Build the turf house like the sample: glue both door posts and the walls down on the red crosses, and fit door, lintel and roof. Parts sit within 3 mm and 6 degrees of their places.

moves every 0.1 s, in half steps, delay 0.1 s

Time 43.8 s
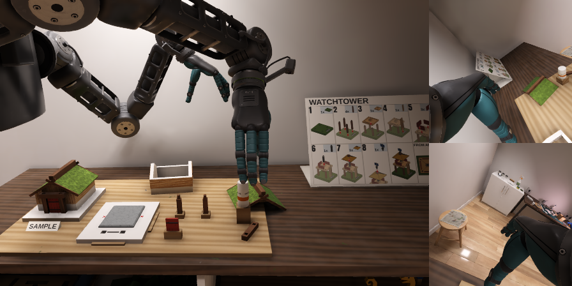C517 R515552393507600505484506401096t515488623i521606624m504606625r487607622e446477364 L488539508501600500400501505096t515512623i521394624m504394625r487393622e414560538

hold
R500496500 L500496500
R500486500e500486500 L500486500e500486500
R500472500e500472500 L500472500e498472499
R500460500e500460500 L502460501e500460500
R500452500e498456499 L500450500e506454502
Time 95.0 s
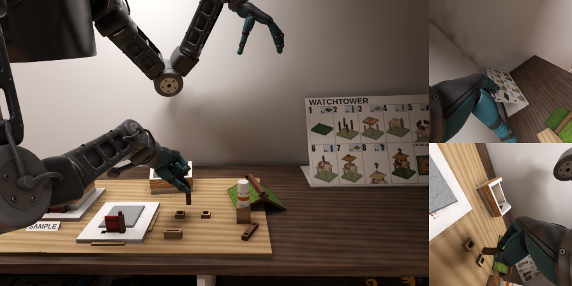C517 R471589450562579496507500600001t515534624i516556626m507544563r490542556e426538339 L529504505501600500400501506096t515512623i521394624m504394625r487393622e455525535

R398500486e433498481
R400498480501502498500e434494477
R402498474
R403498468
R405498462500502500500
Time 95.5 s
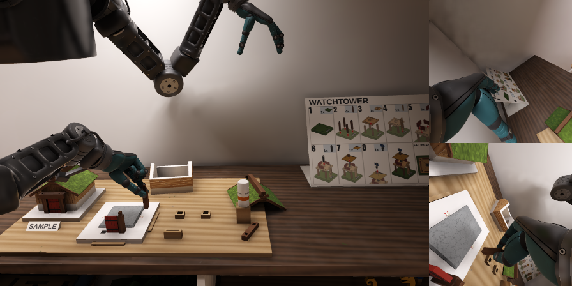C517 R443588445562578496508499600001t515534624i516556626m507544563r490542556e408537334 L529504505501600500400501506096t515512623i521394624m504394625r487393622e455525535

R408500457
R424500455
R444504457
R473514465
R494522477
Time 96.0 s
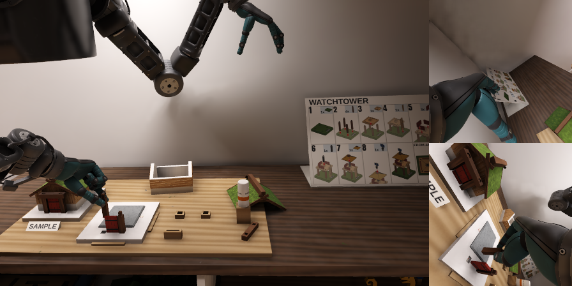C517 R422588434562578495509499600001t515534624i516556626m507544563r490542556e395530324 L529504505501600500400501506096t515512623i521394624m504394625r487393622e455525535

R502516489
hold
hold
hold
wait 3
R505510493503502499500e511498495
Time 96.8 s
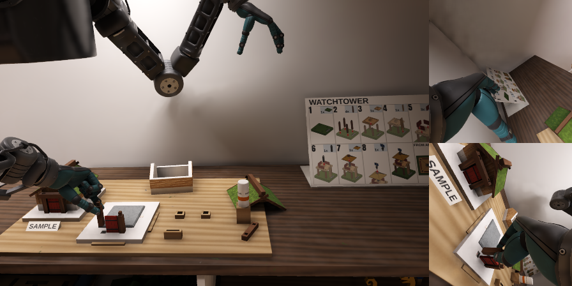C517 R421591431562578495509499600001t515534624i516556626m507544563r490542556e395528322 L529504505501600500400501506096t515512623i521394624m504394625r487393622e455525535

R507518486
R506514487501500498500
R501508496
R500508500
R502512501
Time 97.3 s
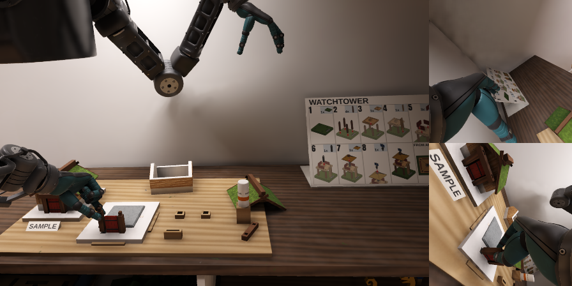C517 R422594429562578496509498600001t515534624i516556626m507544563r490542556e397527321 L529504505501600500400501506096t515512623i521394624m504394625r487393622e455525535

R500512500
R500512500
hold
hold
hold
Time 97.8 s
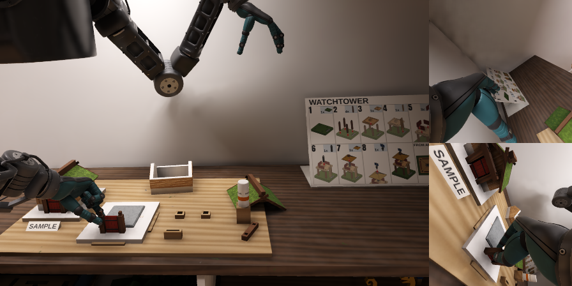C517 R422597429562578496509498600001t515534624i516556626m507544563r490542556e397528321 L529504505501600500400501506096t515512623i521394624m504394625r487393622e455525535

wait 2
Rt501506498i501494498
Rt499500500i500499500
Rt500498500i500502500
Rt500496500i499504500
Rt501490500i499513499m500500502r500499502
Rt501490500i499513499m500498504r500499505
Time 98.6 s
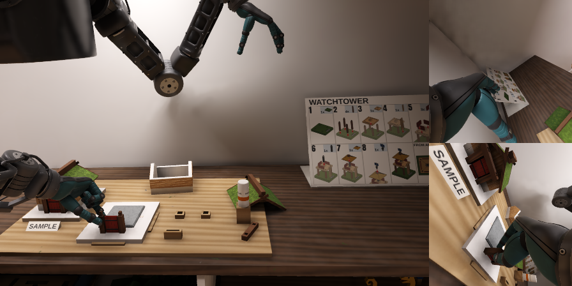C517 R422597429562578496509498600005t515531624i516558626m507544563r490542556e397528321 L529504505501600500400501506096t515512623i521394624m504394625r487393622e455525535

Rt500496500i499508499m500499507r500499506
Ri500502500m500500504r500499506
Rm500501506r500499505
Rr500499504
Ri500499500m499500504
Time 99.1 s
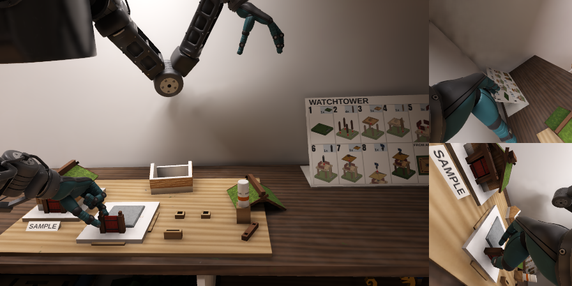C517 R422597429562578496509498600017t515525624i515569625m507543570r490540564e397528321 L529504505501600500400501506096t515512623i521394624m504394625r487393622e455525535

hold
hold
R487480501
R477462501t500494500i500506500
R488456497500502507500t500482500i500518500
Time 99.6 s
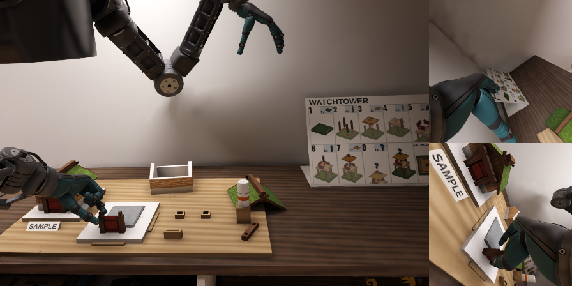C517 R420594429562578496509498600016t515525624i515569625m506543574r490540566e396528321 L530504505501600500400501506096t515512623i521394624m504394625r487393622e455525535

R516460491500504514500t500471500i500529500
R561476486503508524500i500523500
R595494482505512532500
R611502483504512537500e582496486
R611504486506512538500e594492489
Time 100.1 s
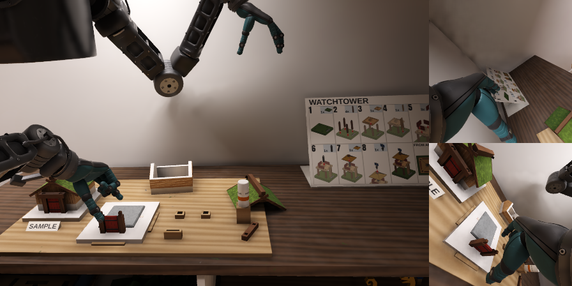C517 R433588426545589494517498599060t515495624i515598626m506543574r490540566e402525317 L529504505501600500400501506096t515512623i521394624m504394625r487393622e455525535

R613504487507512539500
R610506488509512540500
R612506489509512540500
R612506489510512538500
R612506492512512540500
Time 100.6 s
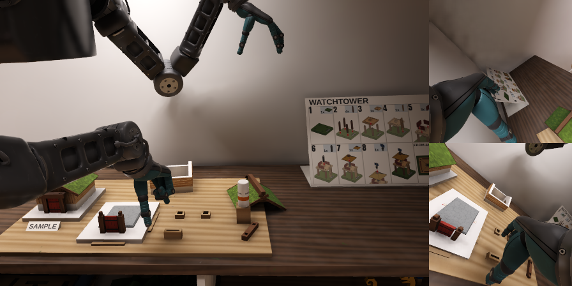C517 R462590422511599497528499596061t515495624i515598626m506543574r490540566e427521315 L529504505501600500400501506096t515512623i521394624m504394625r487393622e455525535

R612506492512514540500
R613506495513514538500
R611508493516514537500
R612508496516514537500
R613506497516512537500
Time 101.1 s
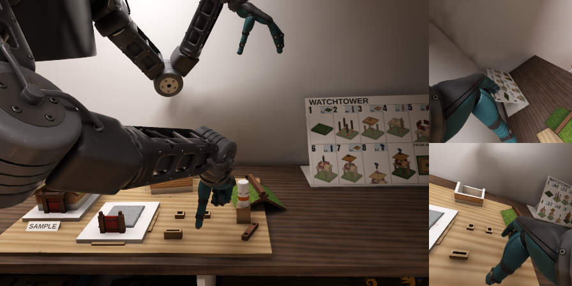C517 R492592420477597511540500591061t515495624i515598626m506543574r490540566e448516320 L529504505501600500400501506096t515512623i521394624m504394625r487393622e455525535

R611506501517512536500
R605508502517512531500
R583508503513510523500
R558506503508508517500
R529504500503504509500
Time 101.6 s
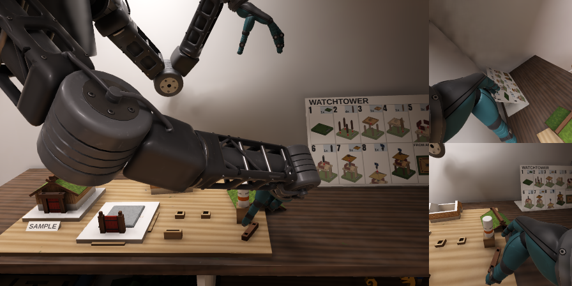C517 R517593422453584527549500587061t515495624i515598626m506543574r490540566e461519339 L530504505501600500400501506096t515512623i521394624m504394625r487393622e455525535

hold
hold
R500502500
hold
R500500500
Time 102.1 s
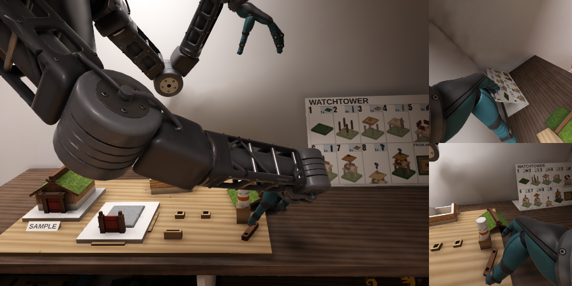C517 R520593422451582528550500587061t515495624i515598626m506543574r490540566e463520343 L529504505501600500400501506096t515512623i521394624m504394625r487393622e455525535

hold
hold
R492522504500502500500
R485544507
R479552510500502500500
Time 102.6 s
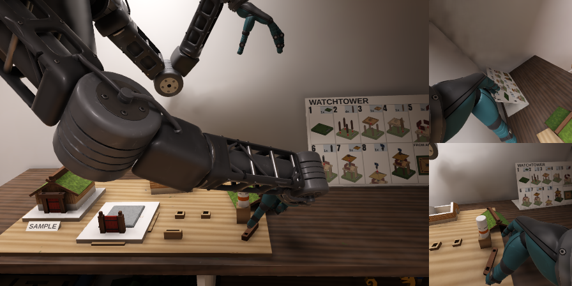C517 R518596422451582528551500586061t515495624i515598626m506543574r490540566e463520344 L530504505501600500400501506096t515512623i521394624m504394625r487393622e455525535

R482548509
R484538509500502500500
R487526508
R492512504
R497504501
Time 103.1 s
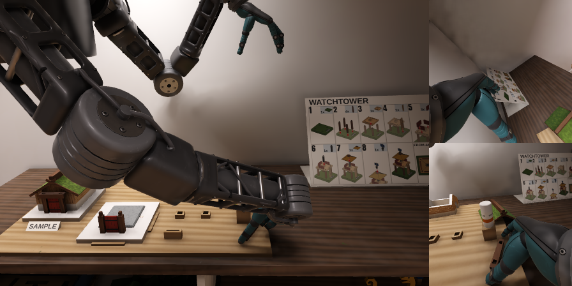C517 R514606425451582529552500586061t515495624i515598626m506543574r490540566e460525349 L529504505501600500400501506096t515512623i521394624m504394625r487393622e455525535

hold
Rt500505500i500496500
hold
Rt500505500i500496500
Rt500504500i500497500
Rt500505500i500496500
Rt500505500
Rt500504500i500497500
Rt500504500i500496500
Rt500504500
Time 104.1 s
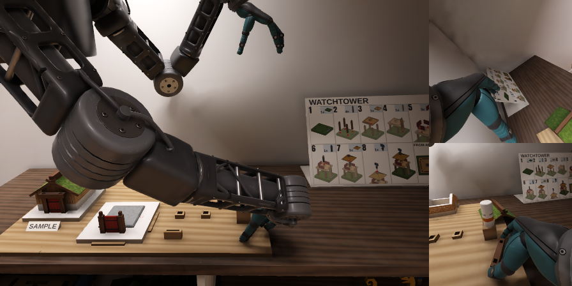C517 R514606425451582529552500586047t515505624i515590626m506543574r490540566e460525349 L529504505501600500400501506096t515512623i521394624m504394625r487393622e455525535

Rt500501500i500501500
Rt500504500i500497500
Rt500508500i500492500m500500498r500501498
Rt501511500i501488500m501500497r500500497
hold
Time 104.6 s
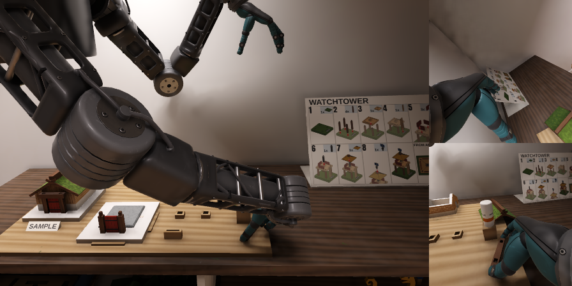C517 R514606425451582529552500586044t515507624i515589626m506543573r490540566e460525349 L529504505501600500400501506096t515512623i521394624m504394625r487393622e455525535

Rt501512500i501488500m500500497r500500497
Ri500488500m500500497r500500497
Rm500500497
R498498499m500500497r500500497
R490486490500504500500e494494467
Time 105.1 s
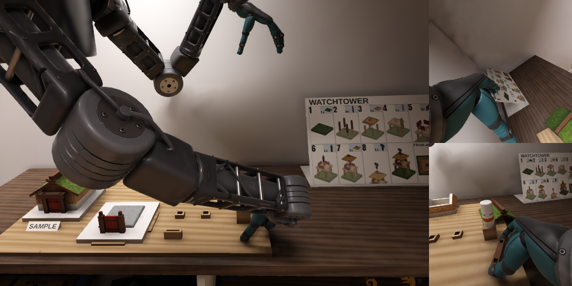C517 R514606425451582529552500586043t515508625i515588625m506543568r490540561e460525349 L529504505501600500400501506096t515512623i521394624m504394625r487393622e455525535

R475474480500510500500m500500497r500501497e478490437
R446474466500518500500e449490405
R421478460500528500500e426486389
R402480462502534501500t500512499m500501498r500501499e417478390
R400476473502536501500
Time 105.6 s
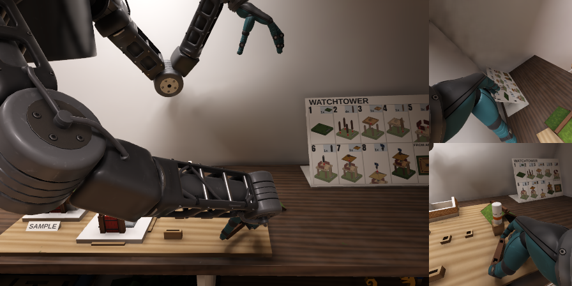C517 R501601417457583536565501576043t515508625i515588625m506543565r490541557e450523330 L529504505501600500400501506096t515512623i521394624m504394625r487393622e455525535

R405476483502534501500
R411478488502530501500m500501499r500501499
R417478494502528501500e419488459
R419480498502528501500e398508476
R422482500502530501500e388512487
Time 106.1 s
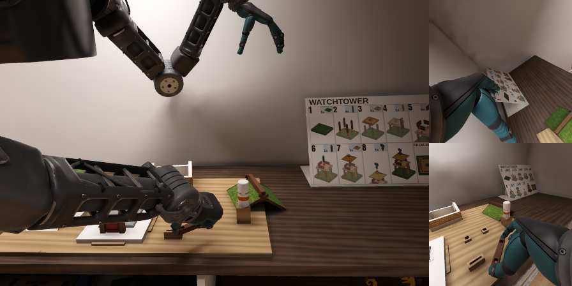C517 R477594414470583548584500554044t515508624i515588625m506545563r490543556e430515311 L530504505501600500400501506096t515512623i521394624m504394625r487393622e455525535

R421482502500530500500e385510494
R418480507500530500500e381506504
R414482509500532500500e374502514
R413482513501534498500e371496526
R410482518500534500500e369490536
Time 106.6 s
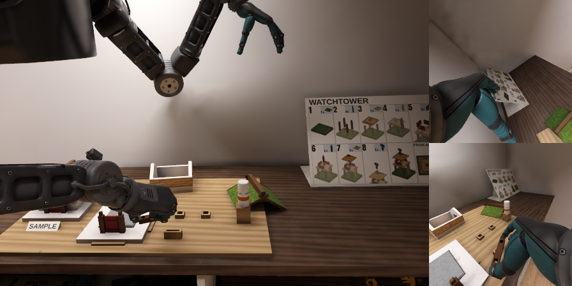C517 R456589416484582555596500528044t515508624i515588625m506545563r490543556e398517310 L529504505501600500400501506096t515512623i521394624m504394625r487393622e455525535

R407480526500534500500e367484550
R408480532498534499500e368478562
R417480540498532499500e371474579
R433488541500526500500e385470586
R458506529500516500500e424480569
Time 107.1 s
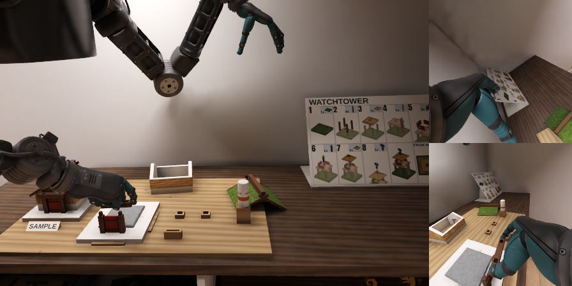C517 R433584424502582557600499498044t515508624i515588625m506545563r490543556e363513324 L529504505501600500400501506096t515512623i521394624m504394625r487393622e455525535

R478518514498508499500e462492545
R494514505
R498506503
hold
hold
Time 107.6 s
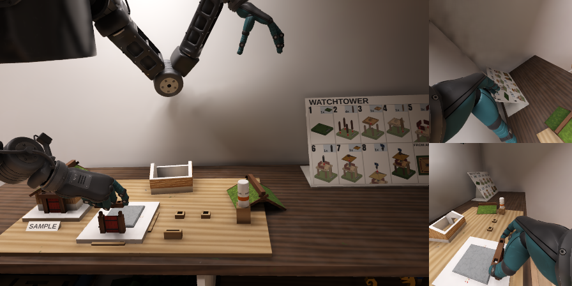C517 R428586427505582556600499492044t515508624i515588625m506545563r490543556e352510335 L529504505501600500400501506096t515512623i521394624m504394625r487393622e455525535

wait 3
R500506500
R498512499499500502500
R498512499
R500508500
R500508500
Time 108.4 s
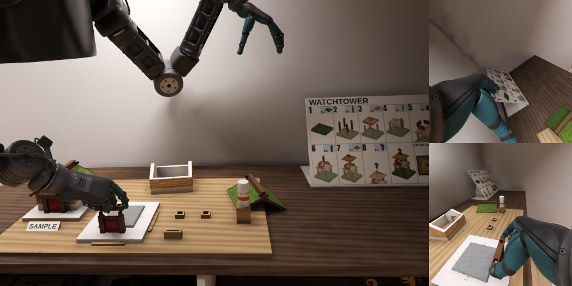C517 R428588427504583556600500492044t515508624i515588625m506545563r490543556e352511336 L529504505501600500400501506096t515512623i521394624m504394625r487393622e455525535

R500512500
hold
hold
R500500500
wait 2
R500504500
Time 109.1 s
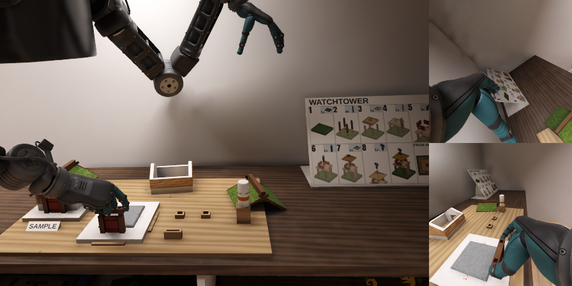C517 R428590427504583556600500492044t515508624i515588625m506545563r490543556e352511337 L529504505501600500400501506096t515512623i521394624m504394625r487393622e455525535

R500508500498500499500
R500510500
R500510500499500497500
hold
hold
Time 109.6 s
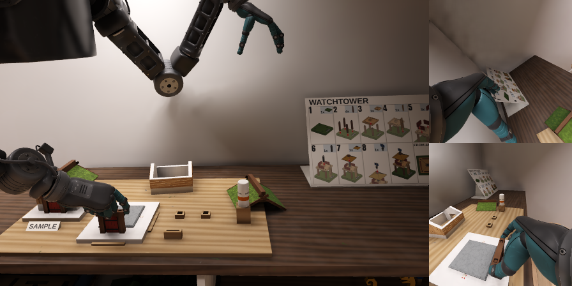C517 R428592427506583555600498492044t515508624i515588625m506545563r490543556e352512338 L529504505501600500400501506096t515512623i521394624m504394625r487393622e455525535

R500502500
hold
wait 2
Rt500506500i501494500
Rt499500500i500499500
Rt500498500i500502500
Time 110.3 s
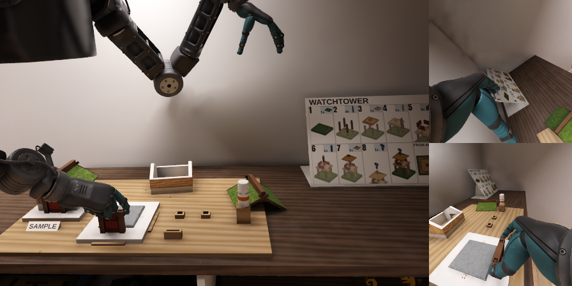C517 R428592427506583555600498492044t515508624i515588625m506545563r490543556e351512339 L529504505501600500400501506096t515512623i521394624m504394625r487393622e455525535

Rt500496500i500504500
Rt500488500i500510500m500499503r500499502
Ri500510500m500499507r500499505
Rt500493500i500505500m500498507r500499506
Rm500499507r500499506
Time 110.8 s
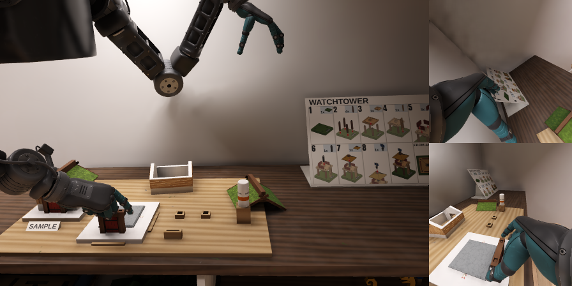C517 R428593427506583555600498492060t515497624i515599625m506544566r490542558e351512339 L529504505501600500400501506096t515512623i521394624m504394625r487393622e455525535

Rm500500505r500499505
Rr500499504
hold
Rm500500501
hold
R501490496
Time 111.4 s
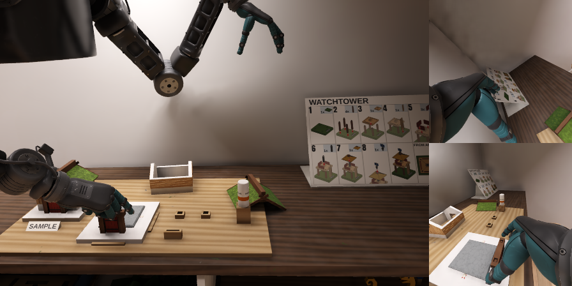C517 R428592427506583555600498492061t515495624i515598626m506543574r490540566e351512339 L529504505501600500400501506096t515512623i521394624m504394625r487393622e455525535

R499476487
R497462479e512482457
R497450476e528482437
R500442478e539482429
R499436484e543480433
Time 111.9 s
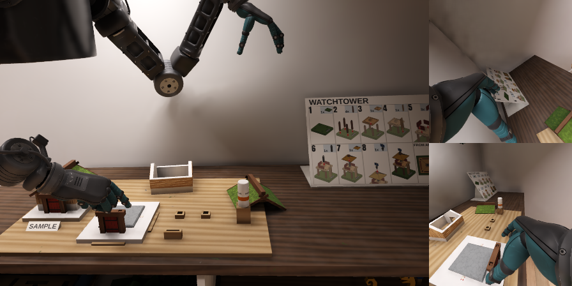C517 R428585424506583555600498492061t515495624i515598626m506543574r490540566e354508330 L529504505501600500400501506096t515512623i521394624m504394625r487393622e455525535

R498440489502500501500e542484442
R498452492e538490455
R498470496e526494472
R500486500
hold
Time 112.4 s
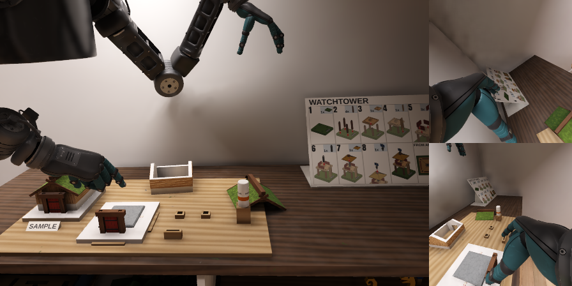C517 R428571421506583556600498492061t515495624i515598626m506543574r490540566e364505316 L529504505501600500400501506096t515512623i521394624m504394625r487393622e455525535

hold
hold
Rt500499500i500502499m500500501
Rt500492498i501510496m499505512r500500506
Rt498481493i503521489m498525533r498509529
Rt498475487i505523487m497565538r496547548
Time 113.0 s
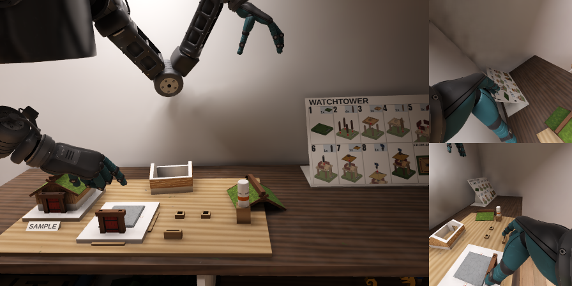C517 R428571421506583556600498492069t515491623i515604623m506545581r490540570e364505316 L529504505501600500400501506096t515512623i521394624m504394625r487393622e455525535

Rt500477485i505521486m499578521r494576537
Rt499487489i503513490m500558502r497576510
Rt502494494m501527494r502548491
Rt501498497m500511495r503517493
Rr502509495
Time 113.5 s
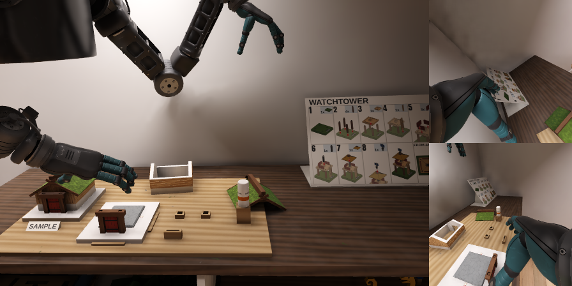C517 R428571421506583556600498492096t514464607i521629607m504626611r486625608e364505316 L529504505501600500400501506096t515512623i521394624m504394625r487393622e455525535

R505502511497492501500t500504504i500495505m500498504r500499502
R513504531497480501500m500496504r500498503
R526506554496468499500t500504504m500495504
R532508573493456500500t500502500i500499500m500499500
R537508588493448500500t500501501i500499501m500499501
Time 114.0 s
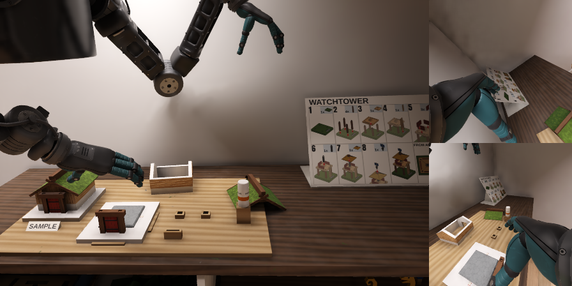C517 R431572429496585553600499510096t515468611i521625611m504625613r487625610e370512318 L529504505501600500400501506096t515512623i521394624m504394625r487393622e455525535

R538510594493442500500t500500499i500498501m500499500
R537508595492440497500t500503502i500496503m500498501e645586553
R539508595492440497500t500507504i500495503m500497501
R539510595492442497500i500496502
R538510596493442495500t500498499i500502499m500501500
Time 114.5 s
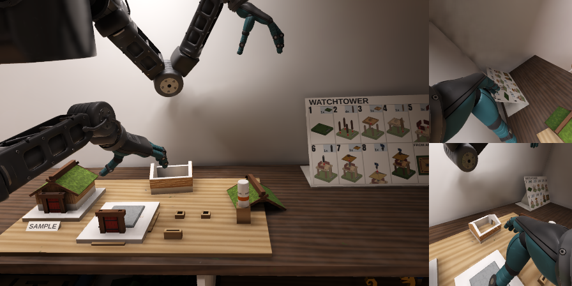C517 R441575453473588538581500559096t515473613i521620614m504623614r487625610e403536331 L529504505501600500400501506096t515512623i521394624m504394625r487393622e455525535

R538512596493442495500t500495498
R538512596495442494500
R538510596496442495500i500502499
R537512598496442495500
R538512596497444493500
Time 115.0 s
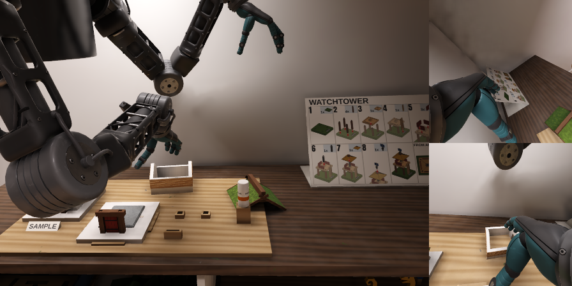C517 R450578478463592515539501592096t515469612i521623613m504624614r487625610e440539357 L529504505501600500400501506096t515512623i521394624m504394625r487393622e455525535

R535510594498446492500e585450624
R530510584500452493500e572442615
R526506564499464494500e543452593
R516504540499476497500
R505502518
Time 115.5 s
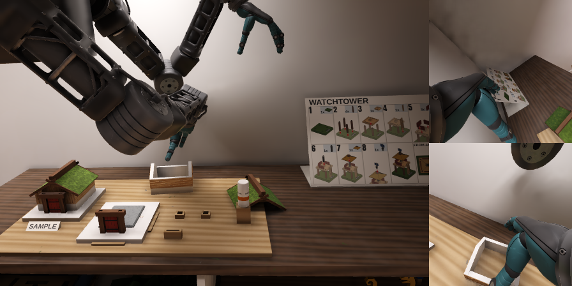C517 R459580499465594497497502600096t515469612i521624612m504624614r487625610e460527387 L530504505501600500400501506096t515512623i521394624m504394625r487393622e455525535

R502502504501498498500
hold
hold
hold
R498520499
R497544498503502499500
